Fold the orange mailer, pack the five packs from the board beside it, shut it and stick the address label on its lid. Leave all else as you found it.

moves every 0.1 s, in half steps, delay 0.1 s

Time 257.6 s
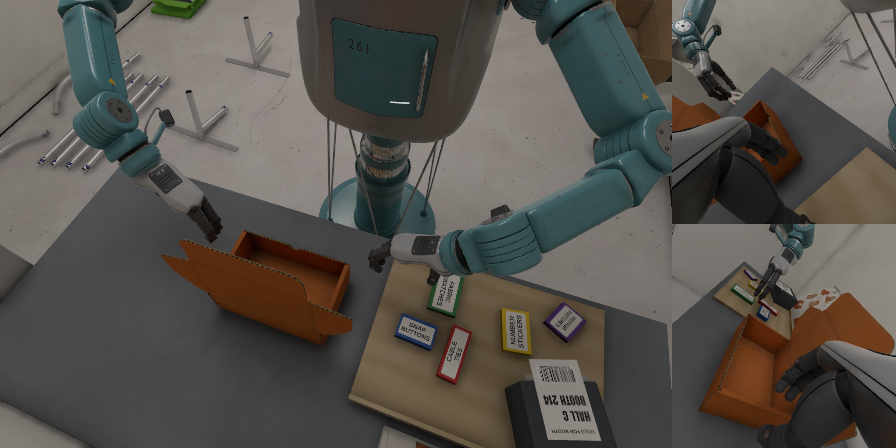C557 R434642344506600494573491432040t515519624i521574625m504574625e397576427 L529653323497600500593503464078t515500625i521407626m504406625e610605348

R464464505500538498500 L600506496499502494500
R464462503500538498500 L588504497
R462462503500538500500 L551502500
R468468504502534500500
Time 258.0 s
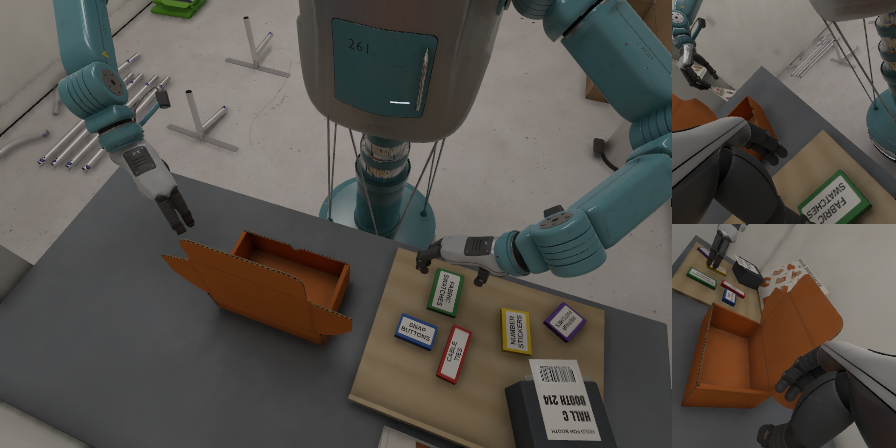C557 R426634345505600492551491415040t515519624i521574625m504574625e395570435 L548654323499600500593500463078t515500625i521407626m504406625e624602354

R482482502
R494496501500506500500
R500500500
hold
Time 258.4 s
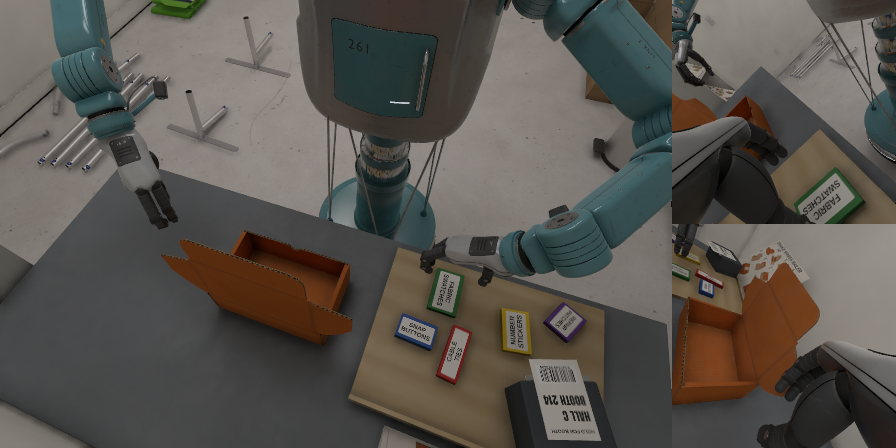C557 R423631346504600492540491409040t515519624i521574625m504574625e394567439 L549654323500600500593500463078t515500625i521407626m504406625e625601355

L500510500
L500540498500498500500
L500566498
L500568500500498500500
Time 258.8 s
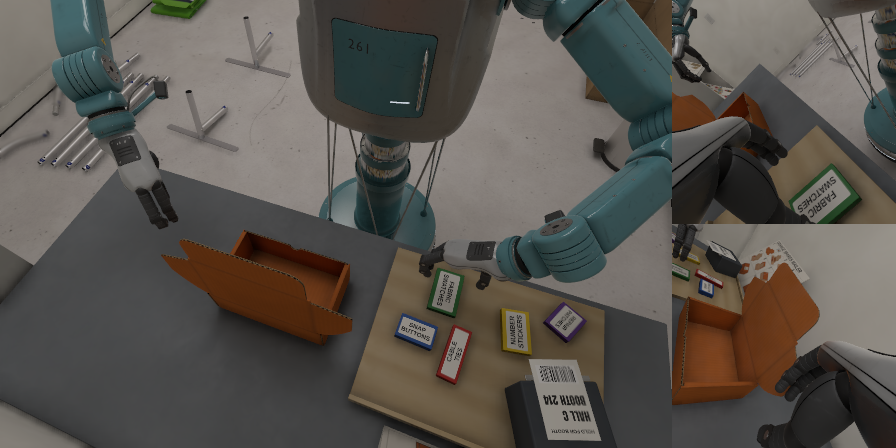C557 R423631346504600492540491409040t515519624i521574625m504574625e394567439 L549659322500600500593500463078t515500625i521407626m504406625e624603355

L500560500e490516502
L500554500
L500544500
L500526500
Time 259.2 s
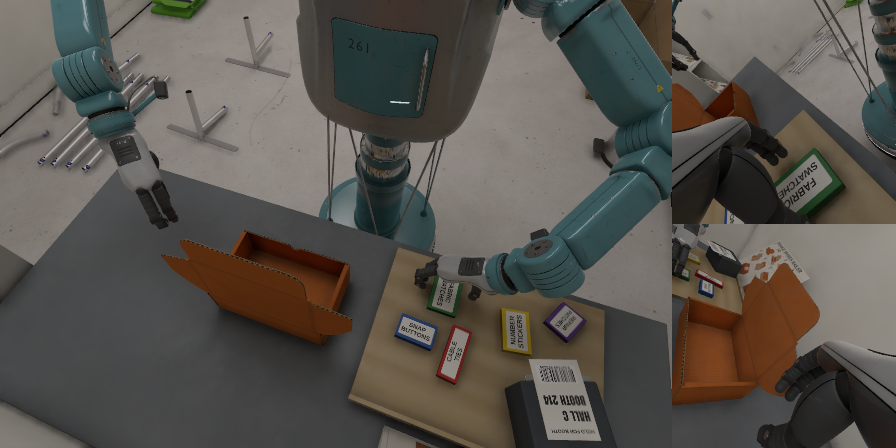C557 R423631346504600492540491409040t515519624i521574625m504574625e394566439 L549672322500600500593500464078t515500625i521407626m504406625e622607356

hold
hold
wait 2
Lt500499500i500502500m500504500
Lt500498500i500503500m500505500
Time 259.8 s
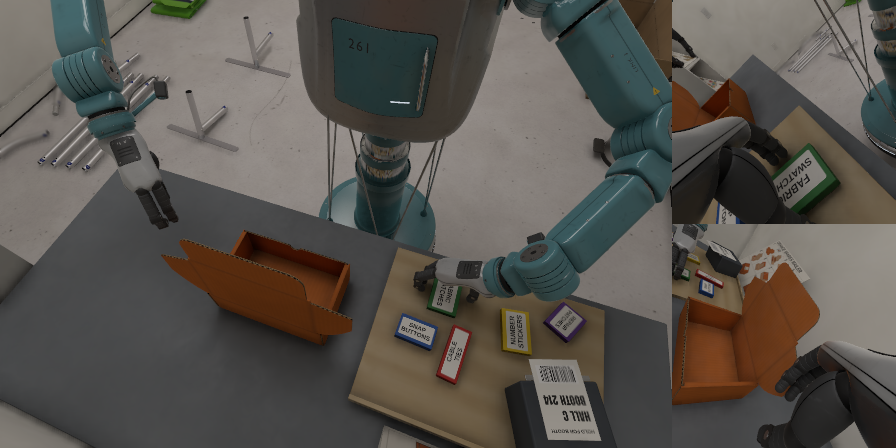C557 R423631346504600492540491409040t515519624i521574625m504574625e394567439 L549674322500600500593500464078t515500625i521407626m504406625e621608356

Li500503500m500505500
Lt500498500i500503500m500505500
Li500503500m500505500
Lt500498500i500503500m500505500
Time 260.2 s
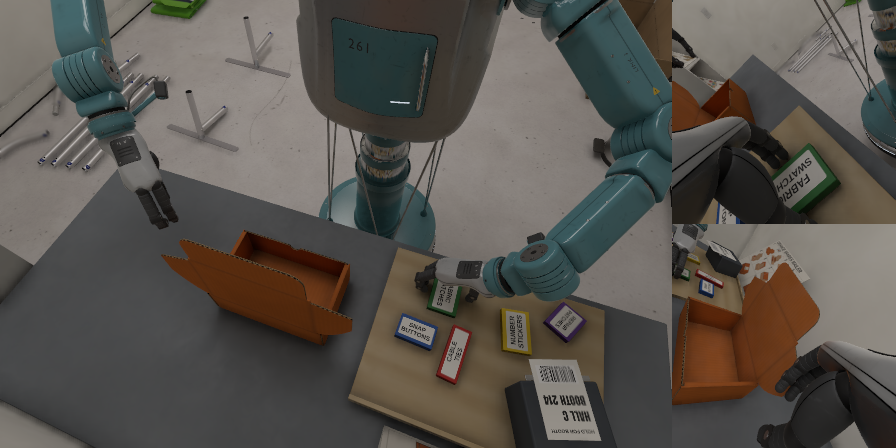C557 R423631346504600492540491409040t515519624i521574625m504574625e394567439 L549674322500600500593500464070t515497625i521411626m504414625e621608356

Li500503500m500505500
Li500504500m500505500
Lt500498500m500505500
Li500504500m500505500
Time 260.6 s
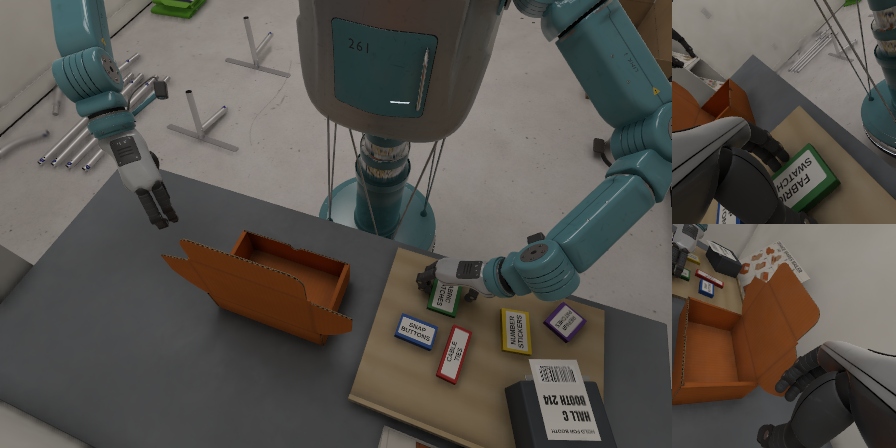C557 R423631346504600492540491409040t515519624i521574625m504574625e394567439 L549674322500600500593500464064t515496625i521415626m504419625e621608356

Li500504500m500505500
Lt500498500i500504500m500505500
Li500504500m500505500
Li500505500m500505500
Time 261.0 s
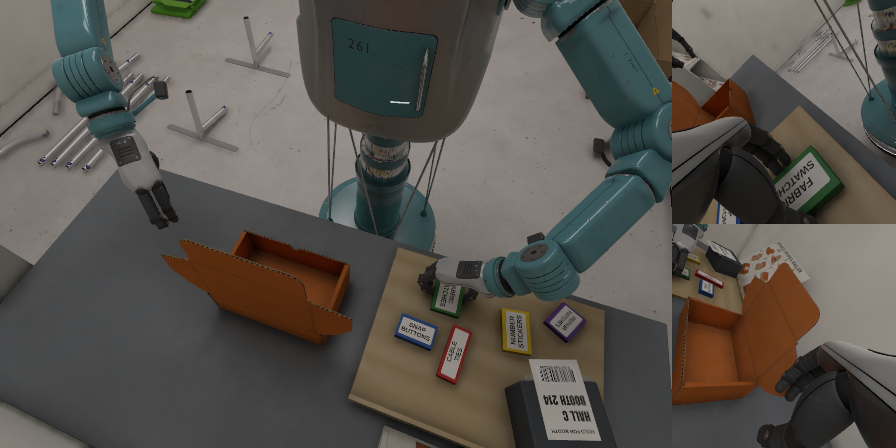C557 R423631346504600492540491409040t515519624i521574625m504574625e394567439 L549674322500600500593500464057t515494625i521419626m504425625e621608356

Lt500502500i500505500m500501500
Li500506500
Lt500502500i500506500
Lt500502500i500506500
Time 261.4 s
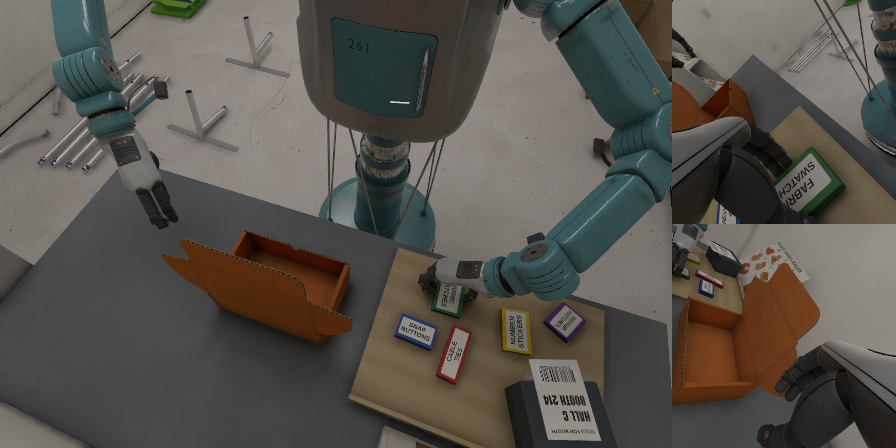C557 R423631346504600492540491409040t515519624i521574625m504574625e394567439 L549674322500600500593500464054t515495625i521426626m504426626e621608356

Li500503500
Lt500495500i500504499m500503499
Lt501487500i500507498m500505499
Lt501480499i500511497m500506498
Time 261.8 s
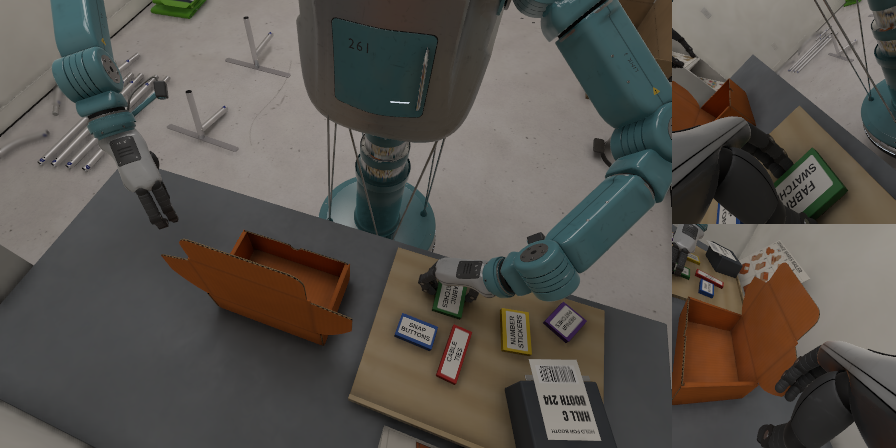C557 R423631346504600492540491409040t515519624i521574625m504574625e394567439 L549674322500600500593500464052t515496625i521429626m504428625e621608356

hold
Lt501481499i500513497m500506499
hold
hold
L498454500500498500500m500506498
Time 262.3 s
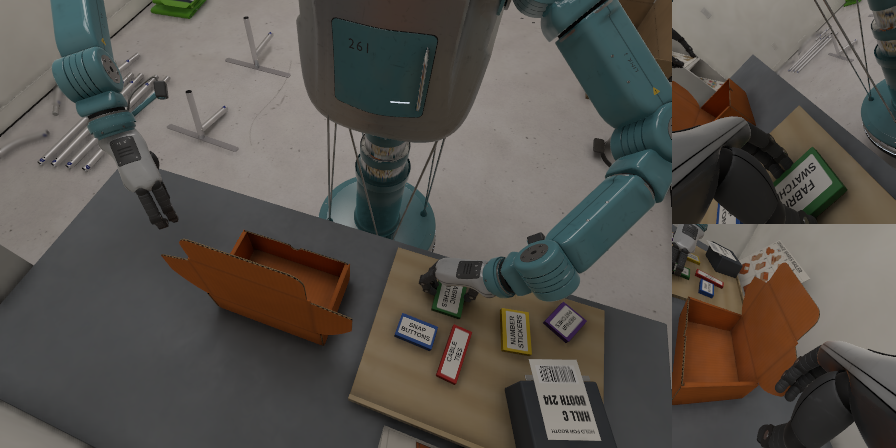C557 R423631346504600492540491409040t515519624i521574625m504574625e394567439 L549674322500600500593500464050t515494625i521430625m504429625e621608356

L496412499500494500500
L482414494500482500500
L471442491500470500500
L465468490500464500500
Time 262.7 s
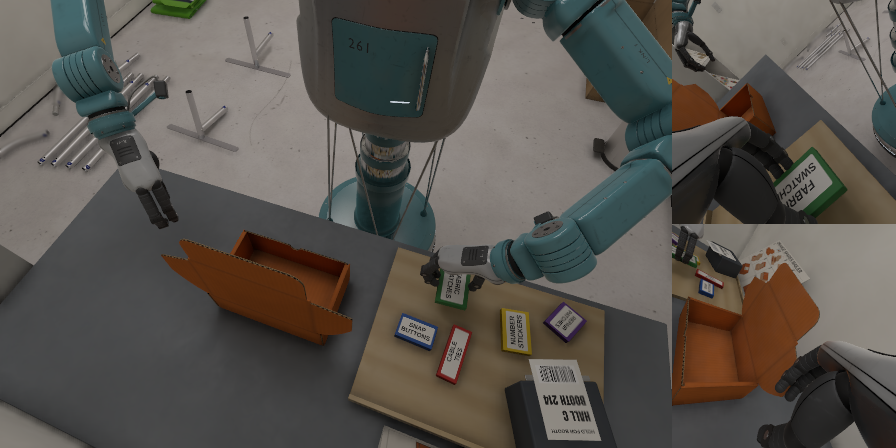C557 R423631346504600492540491409040t515519624i521574625m504574625e394566439 L546659322500600500596500473050t515494625i521430625m504429625e624604355

L462484489500464500500
L463492491502464500500
L463492491500462502500
L462492489500462502500
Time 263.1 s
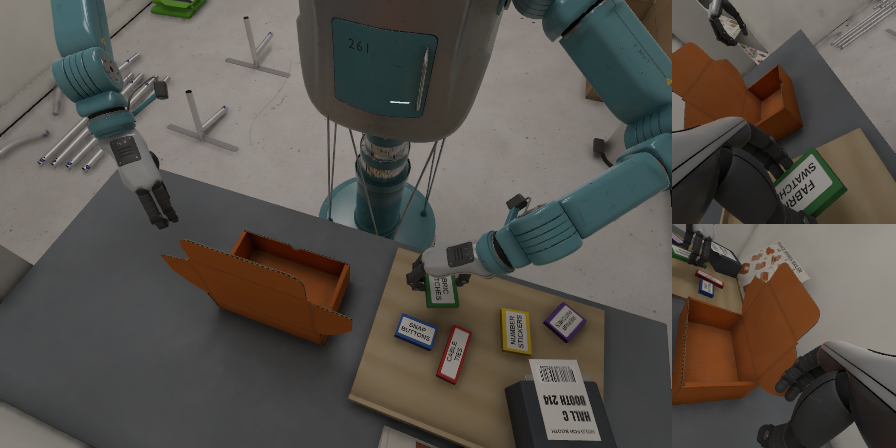C557 R423631346504600492540491409040t515519624i521574625m504574625e394567439 L538656319501600500600499500050t515494625i521430625m504429625e622603354

L462492489500462500500
L462492489500462500500e483502488
L463492491498464500500
L465492490500464500500
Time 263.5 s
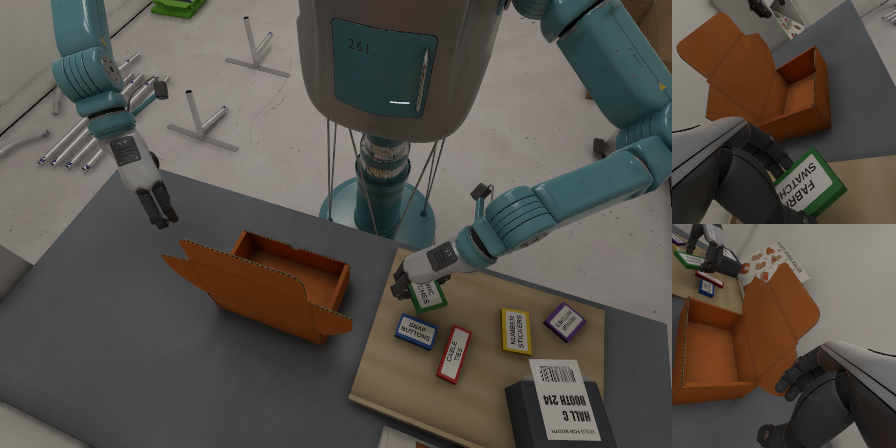C557 R423631346504600492540491409040t515519624i521574625m504574625e394567438 L530654317500600500596500527050t515494625i521430625m504429625e619604352

L463492491500462500500
L459494491500462500500
L453494495500462500500
L445494501498462500500
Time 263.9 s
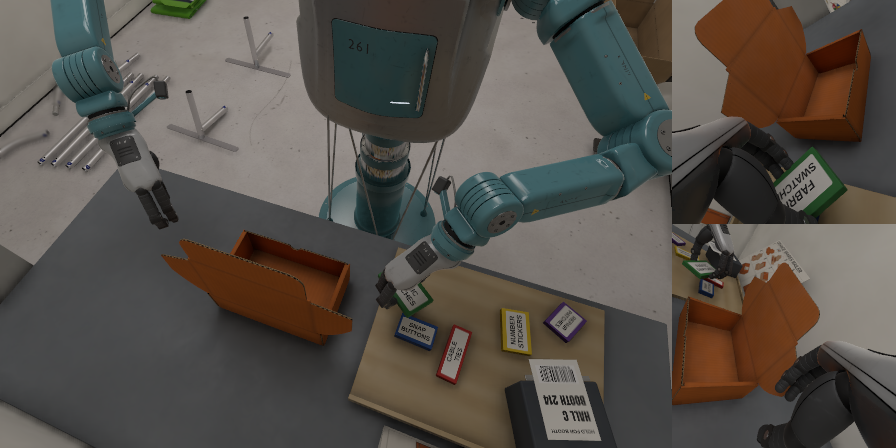C557 R423631346503600492540491409040t515519624i521574625m504574625e394567439 L522653315501600500585499552050t515494625i521430625m504429625e613607350

L436496509498462500500
L424498518500462500500
L413500523500462500500
L410500526500464500500
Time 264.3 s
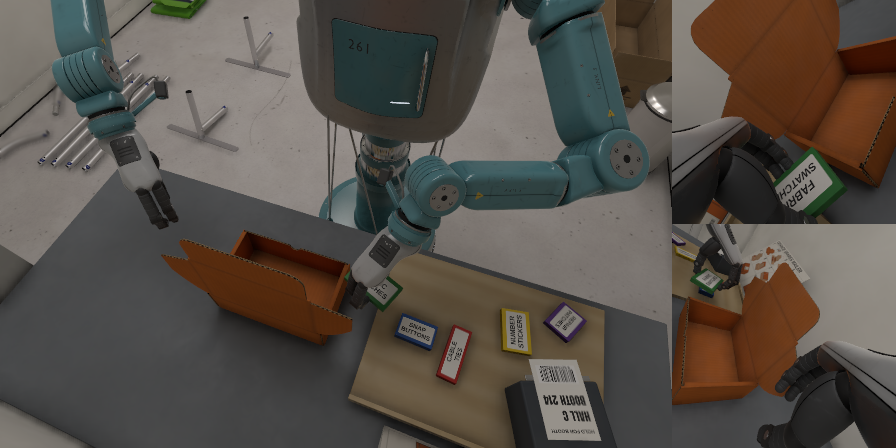C557 R423631346503600492540491409040t515519624i521574625m504574625e394567439 L507652317500600500567500574050t515494625i521430625m504429625e598613347

L410500526498464500500e389514502
L407504525498462500500e385508509
L409514522498464500500
L427548514500476500500
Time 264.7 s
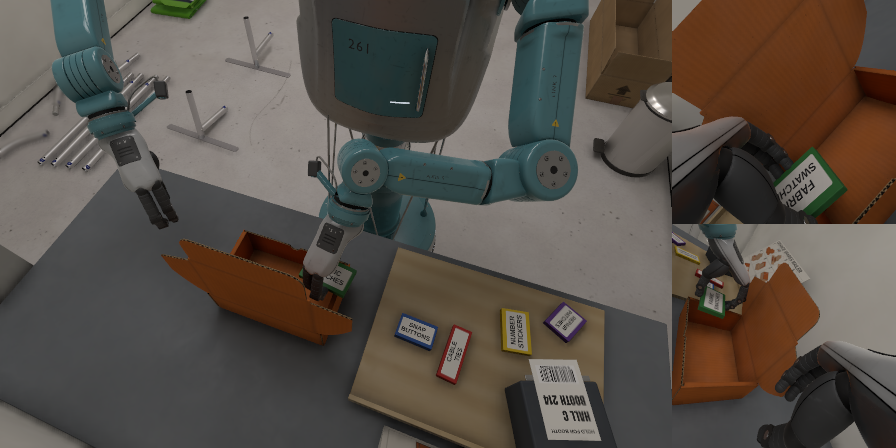C557 R423631346503600492540491409040t515519624i521574625m504574625e394567439 L487653322500600500544500590050t515494625i521430625m504429625e574616348

L451578502500486500500
L474586494
L486574495
L495562497
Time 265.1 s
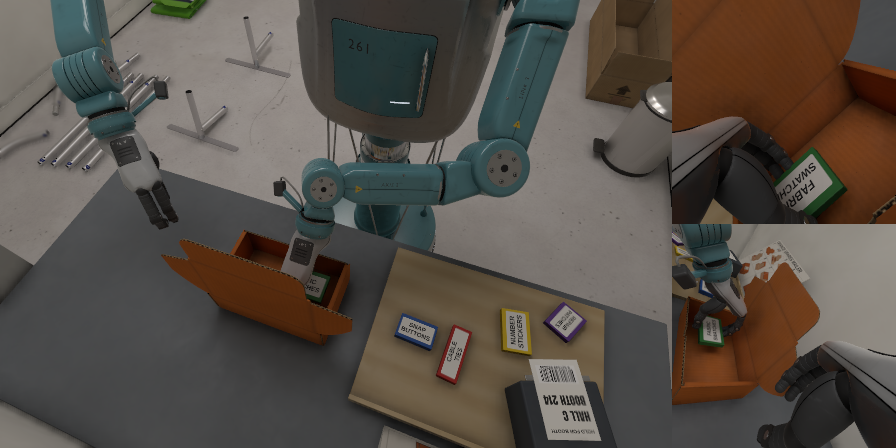C557 R423631346503600492540491409040t515519624i521574625m504574625e394567439 L477669322500600500535500594050t515494625i521430625m504429625e559622355

L500550498
L502528500
L500510500
hold
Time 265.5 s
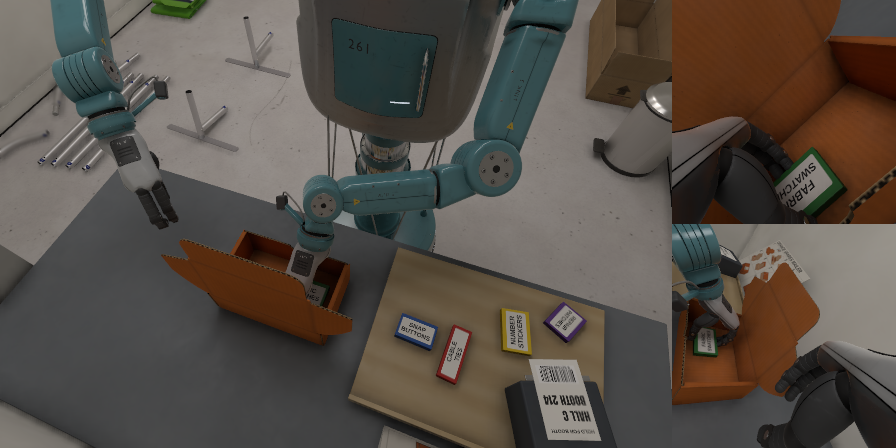C557 R423631346504600492540491409040t515519624i521574625m504574625e394567439 L477676322500600500536500593050t515494625i521430625m504429625e559624357

L500500500
Lt502486500i499509498m500505499
Lt500495500i500503499m500502499
Lt500501500i500499500m500499500
Li500499500m500498500
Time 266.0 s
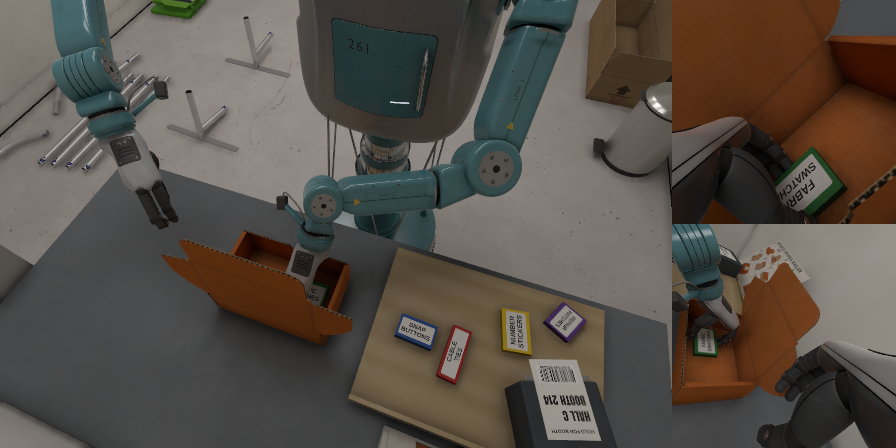C557 R423631346504600492540491409040t515519624i521574625m504574625e394567439 L477676322500600500536500593050t515495625i521429625m504429625e559624357

Lt500501500i500498500m500498500
Lt500502500i500498500m500497500
Lt500506500i500493500m500493500
Lt500508500i500485500m500485500
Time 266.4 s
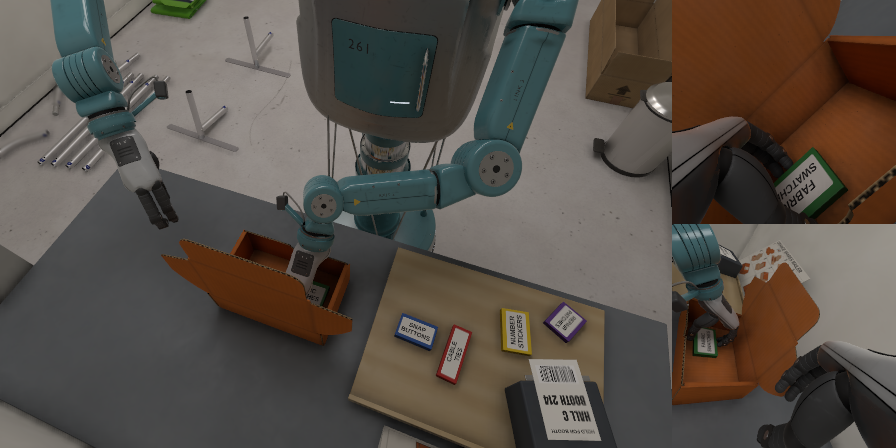C557 R423631346504600492540491409040t515519624i521574625m504574625e394567439 L477676322500600500536500593056t515498625i521427625m504426625e559624357

Lt500505500i500484500m500485500
Lt500501500
Lt500497500i500496500
Lt500496500
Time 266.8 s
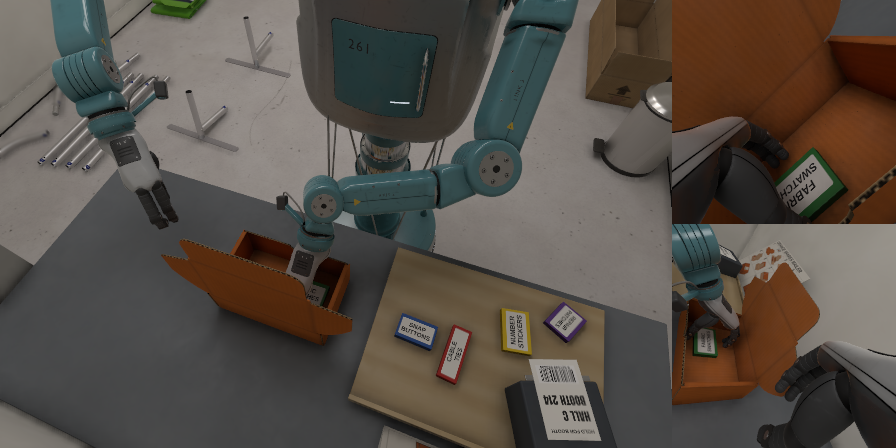C557 R423631346504600492540491409040t515519624i521574625m504574625e394567439 L477676322500600500536500593076t515501625i521410626m504410625e559624357

Lt500496500
Lt500496500
hold
L500492500e502492493
L501456504e506484484
L504416507e509476477
L514398507e514472472
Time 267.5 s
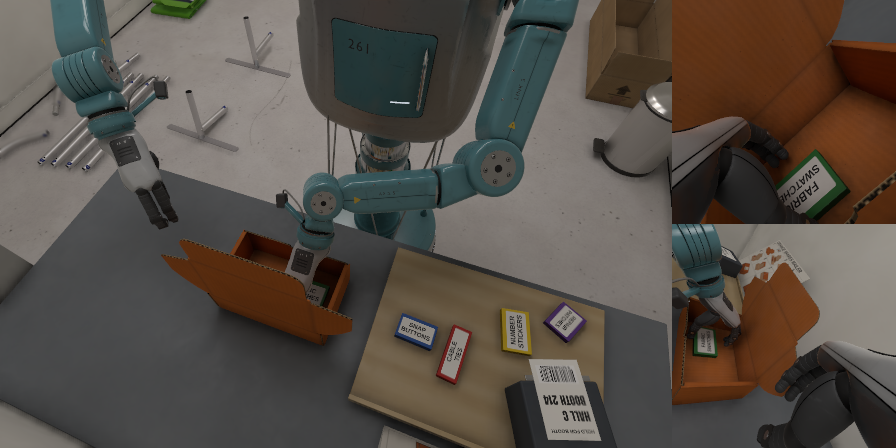C557 R423631346504600492540491409040t515519624i521574625m504574625e394567439 L477672323500600500536500593072t515497625i521410626m504410625e559622355

L526402506e520472472
L556434495e550484476
L586464483e579496479
L604488479e598502487
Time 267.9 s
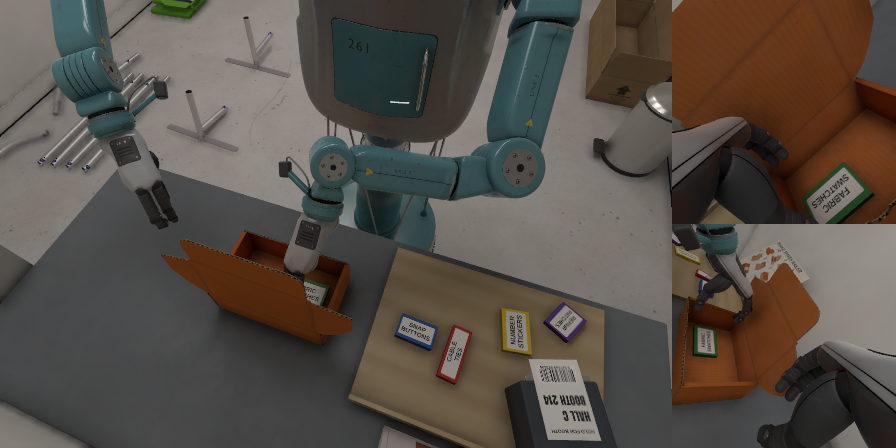C557 R422631346504600492540491409040t515519624i521574625m504574625e394566439 L483653323499600499536501593072t515497625i521410626m504410625e565617350

L607496476e603500493
L607500474e605496499
L604502471e602490504
L599504458500502500500e594482506
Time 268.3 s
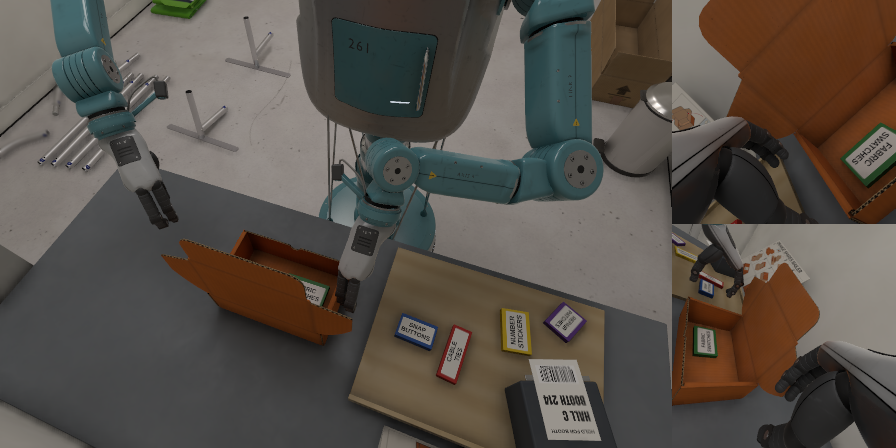C557 R423631346504600492540491409040t515519624i521574625m504574625e394567439 L506652318500600500536501593072t515497625i521410626m504410625e587617348

L592506447500504500500
L588508438502506500500
L579508437502506500500
L550506459
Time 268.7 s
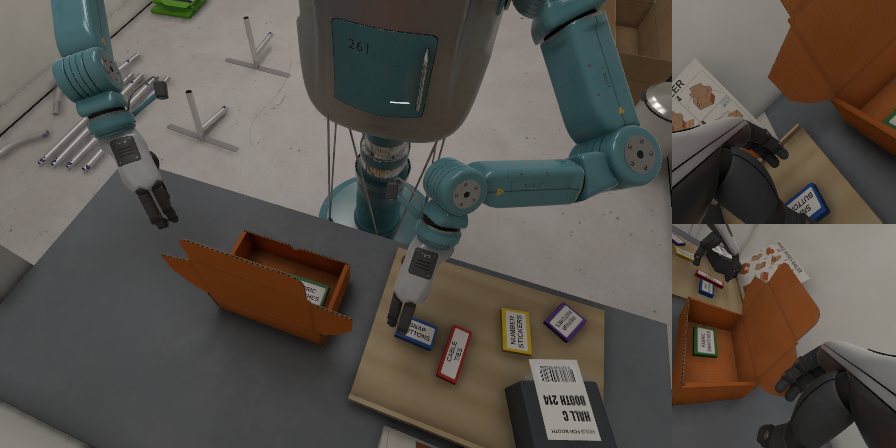C557 R423631346504600492540491409040t515519624i521574625m504574625e394567439 L526653308500600500538500592072t515497625i521410626m504410625e606613350

hold
L500500498
hold
hold
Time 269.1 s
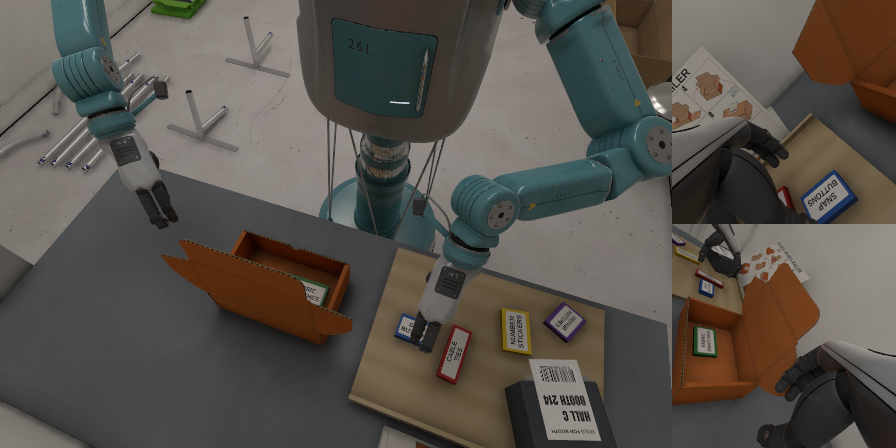C557 R422631346504600492540491409040t515519624i521574625m504574625e394567439 L532653303500600500540500592072t515497625i521410626m504410625e611611351

hold
L496534501500502500500
L492566500t500497500i500503500m500502500
L494574499t500500499i500501500m500501500
L498562499t500499500i500501500m500501500
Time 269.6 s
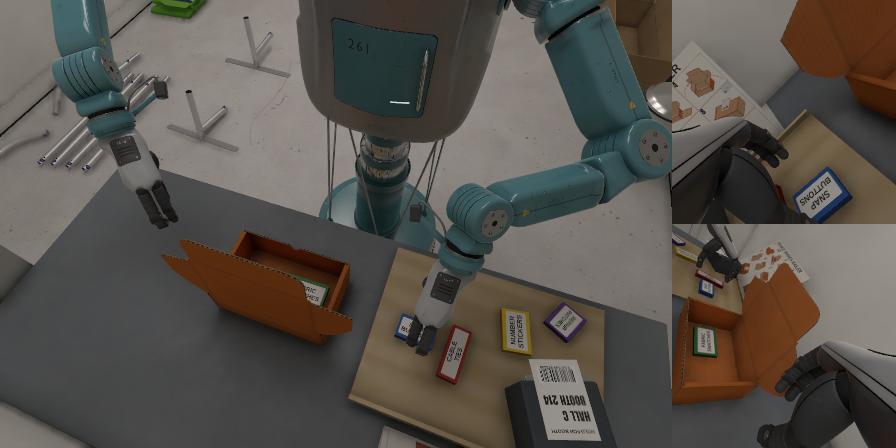C557 R423631346504600492540491409040t515519624i521574625m504574625e394567439 L532660303500600501541500591071t515497625i521410626m504410625e610614353

L500556500t500491500i500506500m500504500
L500552502t500499500i499500500m500501500e496512507
L500532502i500498500m500499500
L500510500m500498500
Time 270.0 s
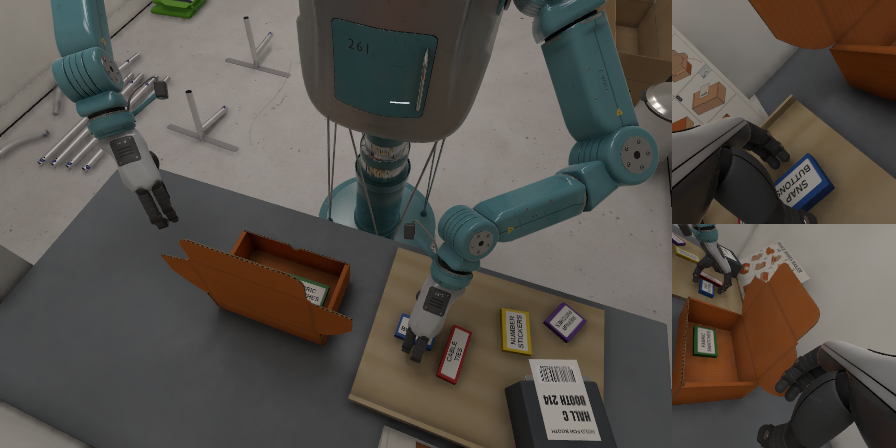C557 R423631346504600492540491409040t515519624i521574625m504574625e394567439 L531673303500600501541500591063t516491625i521415626m504413625e608618355

Li500499500
hold
Lt500497500i500502500m500503500
Lt500495500i500504500m500505500
Lm500505500
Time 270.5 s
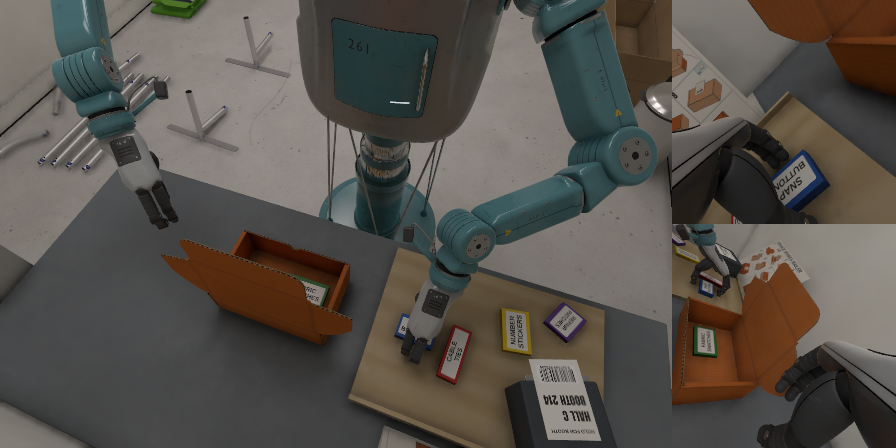C557 R423631346504600492540491409040t515519624i521574625m504574625e394567439 L531674303500600500541500591066t515494624i521412626m504413625e608618355

Lt500496500i500504500m500505500
Lt500496500i500504500m500505500
Lt500496500i500504500m500505500
Lt500496500i500505500m500505500
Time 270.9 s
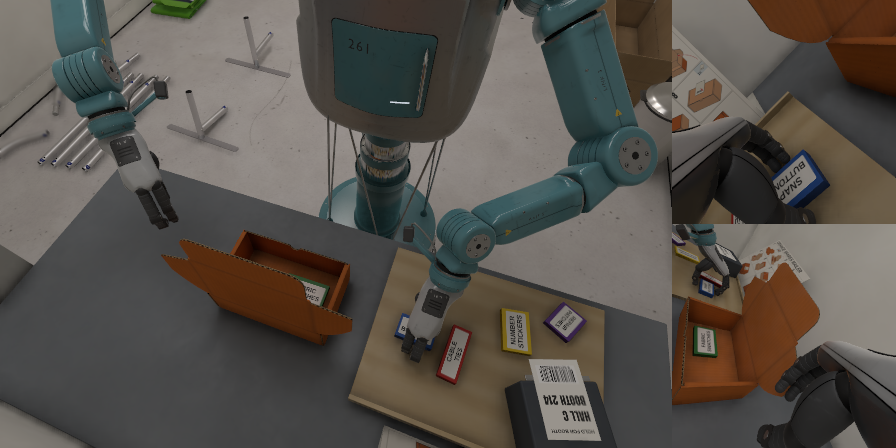C557 R423631346504600492540491409040t515519624i521574625m504574625e394567439 L531674303500600500541500591055t516488624i521417626m504419625e608618355

Lt500496500i500505500m500505500
Lt500496500i500505500m500505500
Lt500496500i500505500m500505500
Lt499496500i500506500m500505500
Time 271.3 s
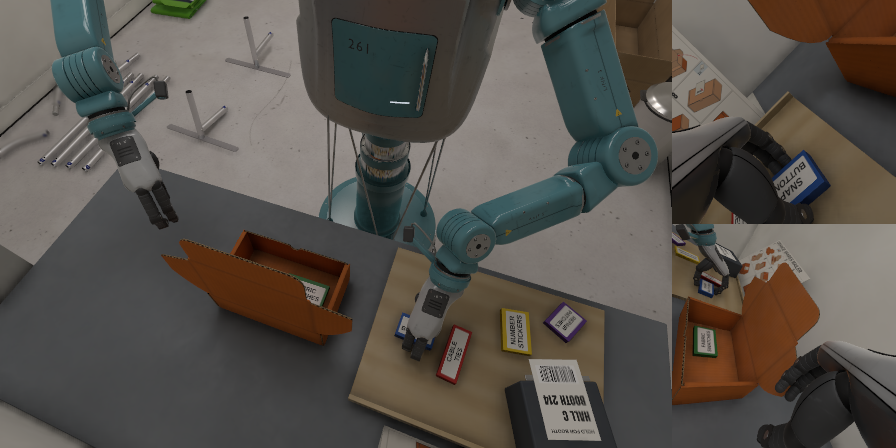C557 R423631346504600492540491409040t515519624i521574625m504574625e394567439 L531674303500600500541500591045t516484624i521423626m504425625e608618355

Lt499501500i500506500m499500500
Lt500499500i500501500m500501500
Lt501491499i500504499m500503499
Lt501483497i500508498m500505498
Lt502480496i500511497m500506498
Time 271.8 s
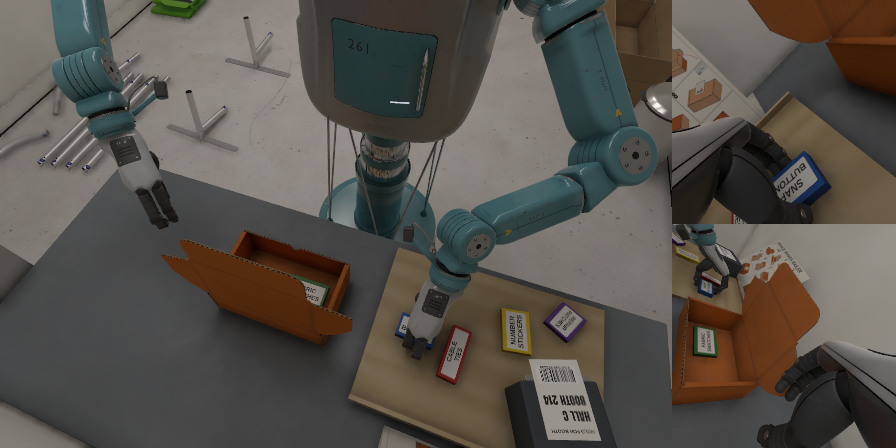C557 R423631346504600492540491409040t515519624i521574625m504574625e394567439 L531674303500600500541500591041t515483625i521427626m504427625e608618355

Lt501481496m500506498
Lt501481496i500513497m500508498
hold
hold
L498454500
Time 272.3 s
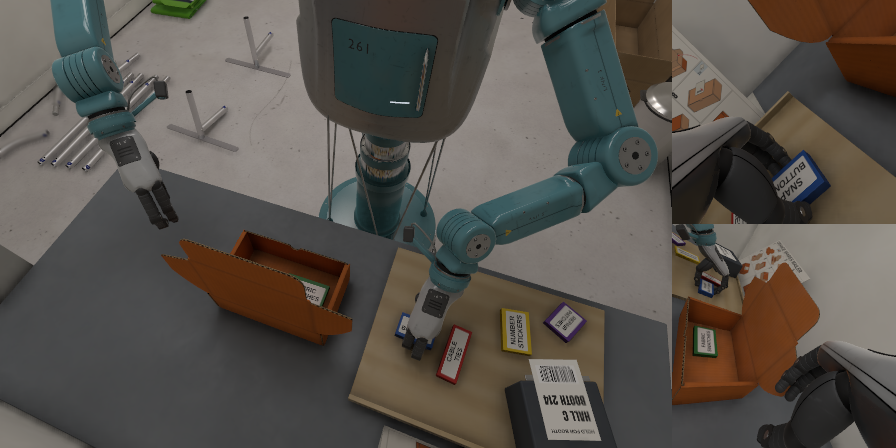C557 R423631346504600492540491409040t515519624i521574625m504574625e394567439 L531674303500600500541500591040t516482624i522427625m504427625e608618355

L493412506
L477404522
L455422542500496498500
L433446553500494498500
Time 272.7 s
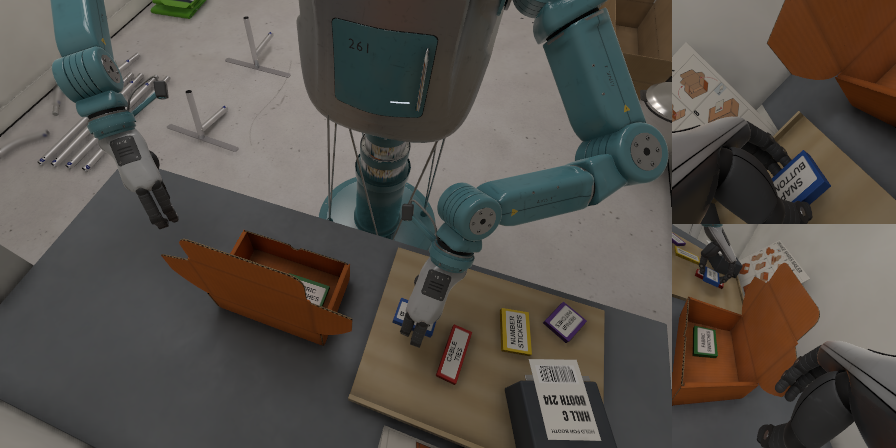C557 R423631346504600492540491409040t515519624i521574625m504574625e394567439 L528658306500600500540500592039t516482624i522428625m504427625e608615352

L417468555500496500500
L405486550e412512484
L398494539500498500500
L397498535
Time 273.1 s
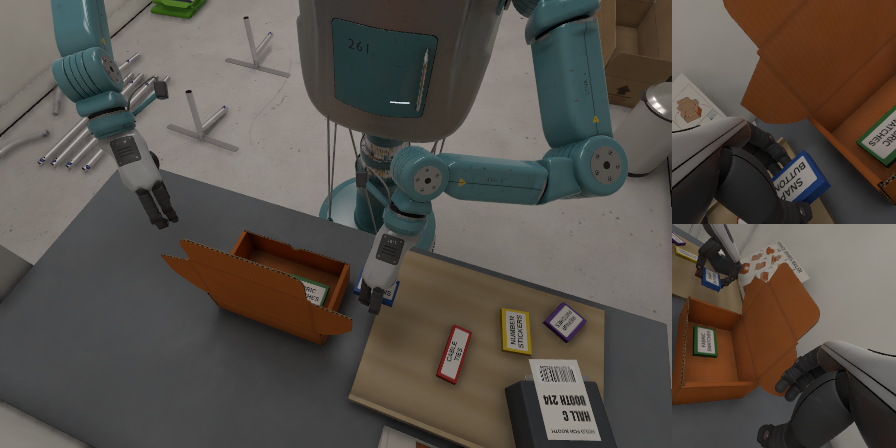C557 R423631346503600492540491409040t515519624i521574625m504574625e394567439 L507652317500600500537500593039t516482624i522428625m504427625e588617348

L395500534
L395500534
L397500533500498500500e398492512
L397500533e401486518
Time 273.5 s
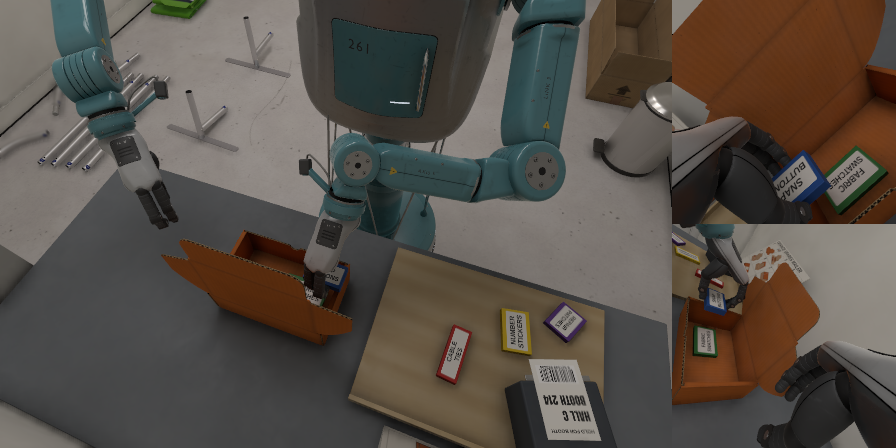C557 R423631346503600492540491409040t515519624i521574625m504574625e394567439 L487652324500600500537500593039t516482624i522428625m504427625e571618349

L397500533e401484524
L397508533e406476527
L404520529e414460521
L427550514e436460516
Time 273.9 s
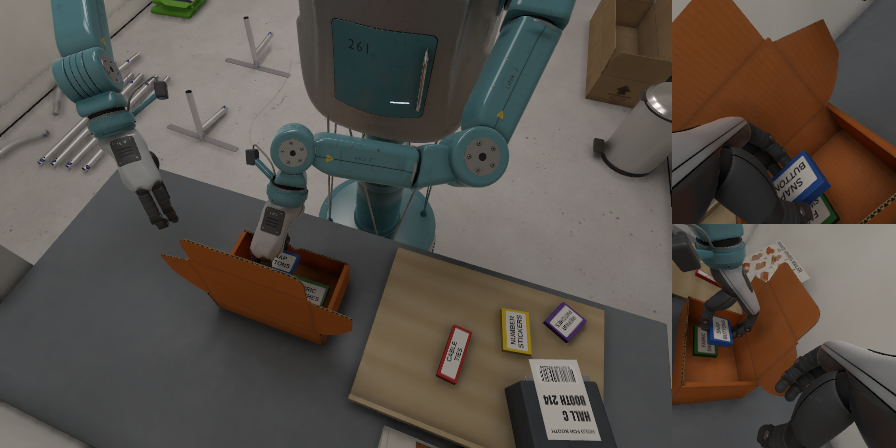C557 R423631346503600492540491409040t515519624i521574625m504574625e394567439 L465654331501600500536499593039t516482624i522428625m504427625e550614354

L454578499e456474515
L477582491e473492515
L490570492e484508518
L497556497e490516519
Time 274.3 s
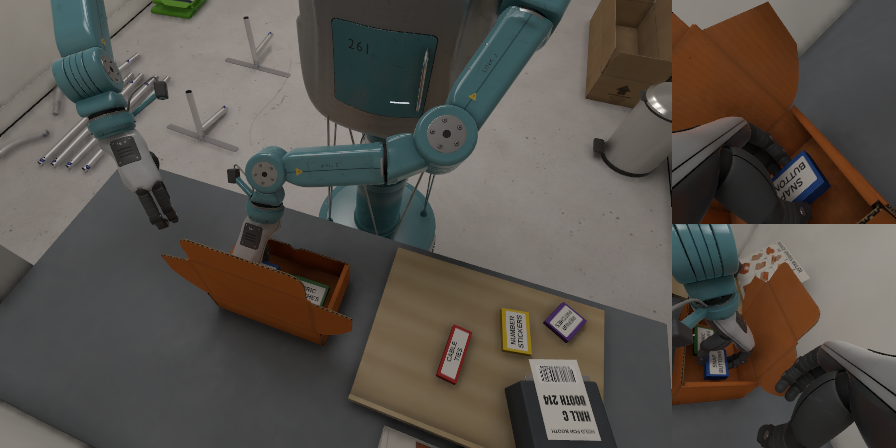C557 R423631346503600492540491409040t515519624i521574625m504574625e394567438 L456668331501600500536500593039t516482624i522428625m504427625e538608358

L500546498e494516516
L500528500e496510509
hold
hold
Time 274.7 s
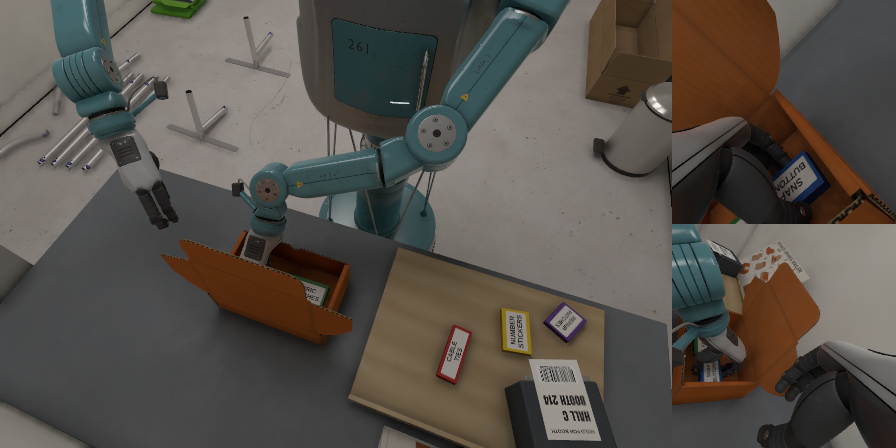C557 R423631346504600492540491409040t515519624i521574625m504574625e394567439 L456676330500600500536500593039t516482624i522428625m504427625e536611361

hold
Lt501485497i499509498m501505499
Lt500495500i500503500m500502500
Lt500501500i500499500m500499500
Lt500501500i500499500
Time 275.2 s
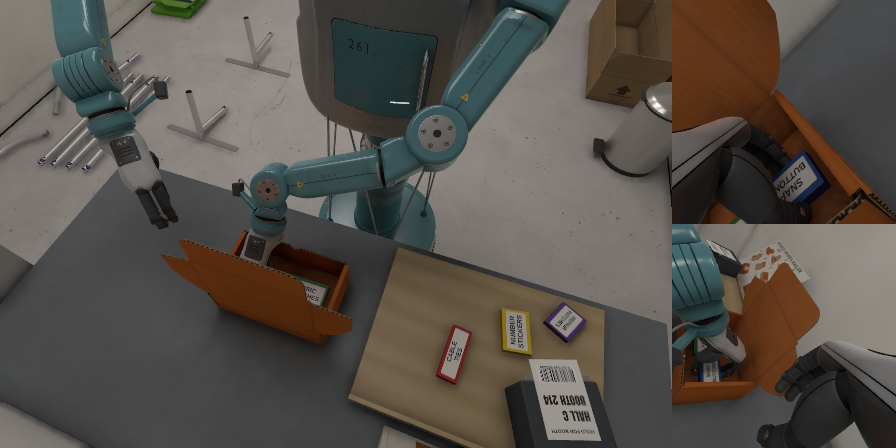C557 R423631346504600492540491409040t515519624i521574625m504574625e394567439 L456676330500600500536500593043t515484625i521426625m504426625e536611361

Lt500501500i500498500m500498500
Lt500502500i500498500m500498500
Lt500505500i500494500m500494500
Lt500508500i500490500m500490500
Lt500506500
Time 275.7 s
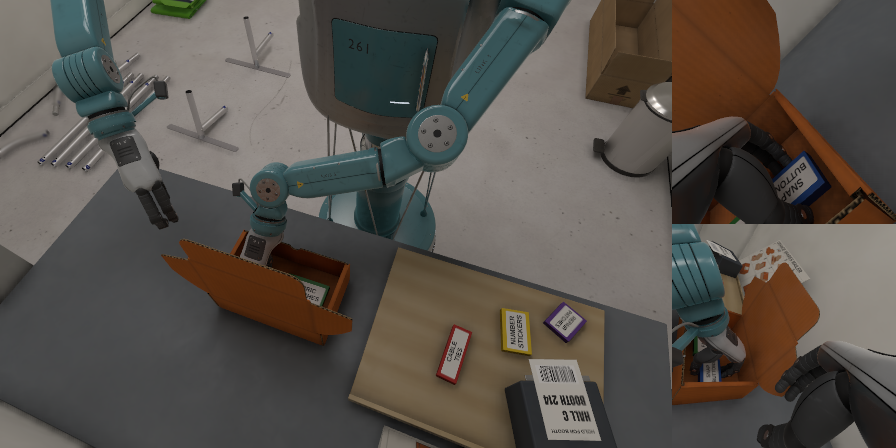C557 R423631346504600492540491409040t515519624i521574625m504574625e394567439 L456676330500600500536500593048t515486625i521423625m504423625e536611361

hold
hold
hold
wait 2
L501454504
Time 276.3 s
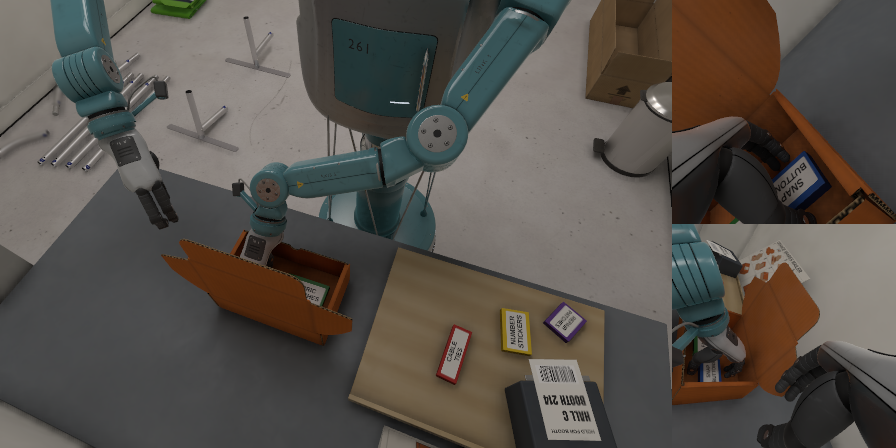C557 R423631346504600492540491409040t515519624i521574625m504574625e394567439 L456676330500600500536500593062t515492625i521415625m504415625e536611361

L506410507
L514390507e524452453
L528400504e530444447
L559434490e557464445
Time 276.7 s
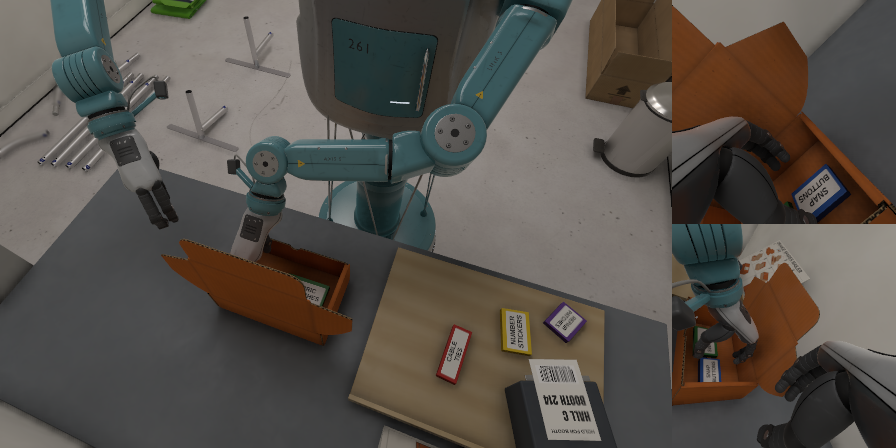C557 R423631346504600492540491409040t515519624i521574625m504574625e394567439 L458658332500600500536501593062t515492625i521415625m504415625e540606355

L591470478e586490448
L606490470e602502455
L608496470
L608500470
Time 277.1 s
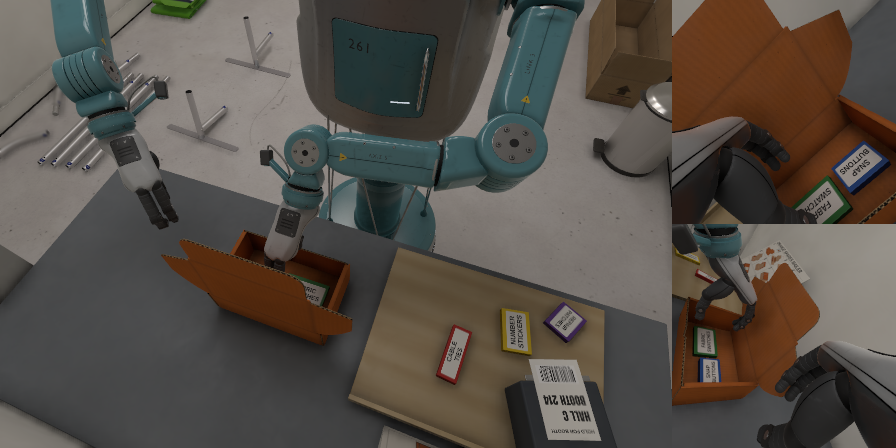C557 R423631346504600492540491409040t515519624i521574625m504574625e394567439 L476652327500600500536501593062t515492625i521415625m504415625e556602344

L607500468
L609500467
L608498470
L606500470500504500500
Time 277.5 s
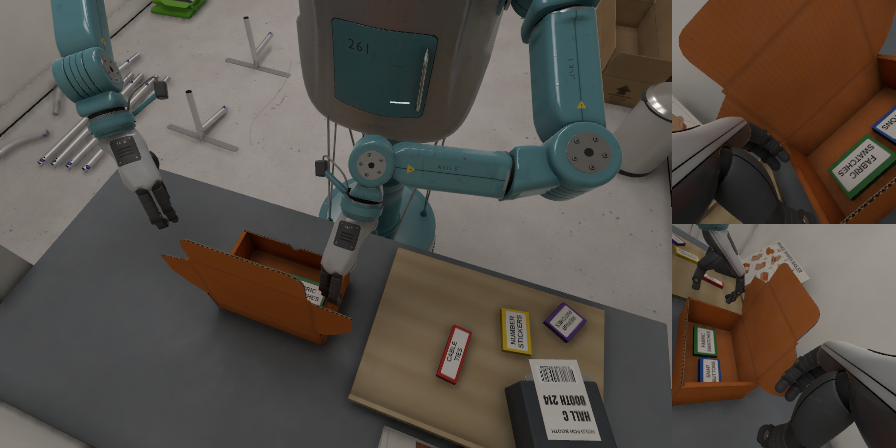C557 R423631346504600492540491409040t515519624i521574625m504574625e394567439 L499652321500600500536500593062t515492625i521415625m504415625e579602340

L604500473500512500500
L593502475501522498500
L578502481501530498500
L564502484502536500500e581468521
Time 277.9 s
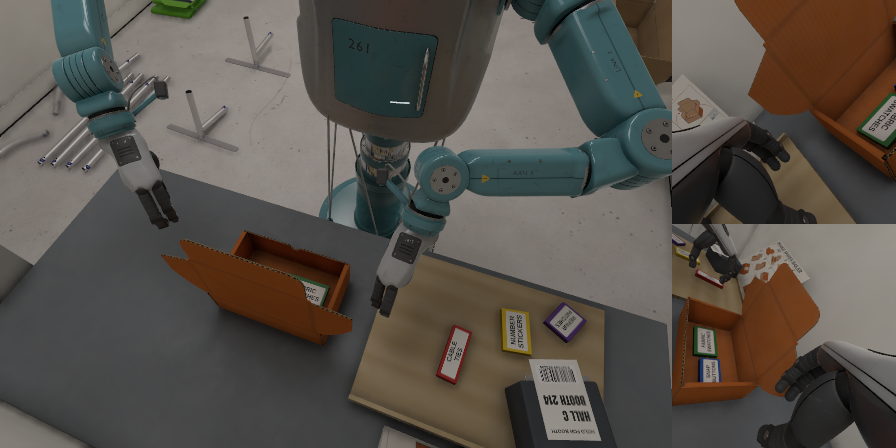C557 R423631346504600492540491409040t515519624i521574625m504574625e394567439 L520652315500600500547500588062t515492625i521415625m504415625e603600343

L558502486500536500500e571466522
L556502486500536500500
L557502488502536500500
L556502486500536500500
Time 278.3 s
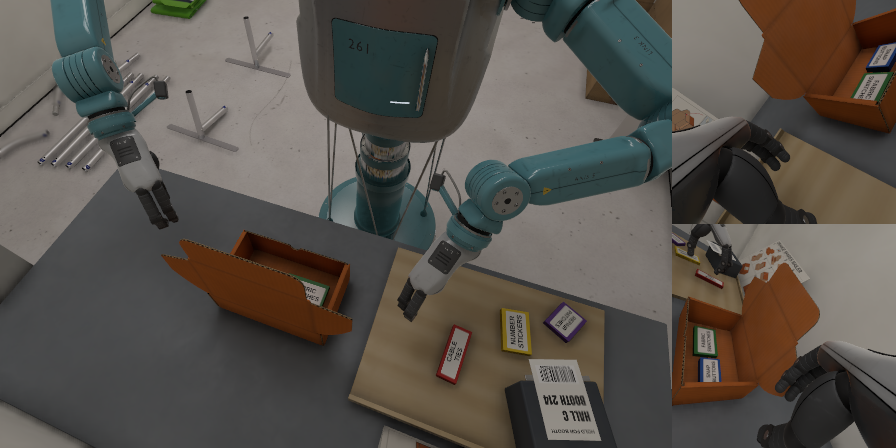C557 R423631346504600492540491409040t515519624i521574625m504574625e394567439 L533652313500600500569500572062t515492625i521415625m504415625e618594348

L554502487500536500500
L555502489500536500500
L556502486500536500500
L556502486500536500500
